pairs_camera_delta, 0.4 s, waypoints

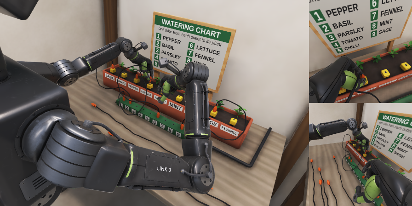R 13 -25 823, -51 69 51, -2 -60 80, 27, tips 16 18 107, 16 76 107, 6 44 74, -10 41 66, -21 39 60. L -25 -133 1100, 26 92 30, -53 40 -75, 1, tips 17 -35 124, 16 -57 125, 6 -45 63, -10 -43 55, -22 -42 50. Base. Camera 664, 8 -83 -56

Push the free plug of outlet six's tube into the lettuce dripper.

R: position x=+0 y=+0 z=+0 grip=+1 thumb thumb_x=+0 thumb_y=-1 thumb_z=+1 index index_x=+0 index_y=+0 index_z=+0 middle middle_x=+0 middle_y=+0 middle_z=+0 ring ring_x=+0 ring_y=+0 ring_z=-2 little little_x=+0 little_y=+0 little_z=+0 | L: position x=+0 y=+1 z=+0 grip=-1 thumb thumb_x=+0 thumb_y=-20 thumb_z=-7 index index_x=+4 index_y=+19 index_z=-8 middle middle_x=+0 middle_y=+1 middle_z=+1 ring ring_x=+0 ring_y=+1 ring_z=+0 little little_x=+1 little_y=+1 little_z=+0 | base forward=+0 left=+0 turn_left=+0.0
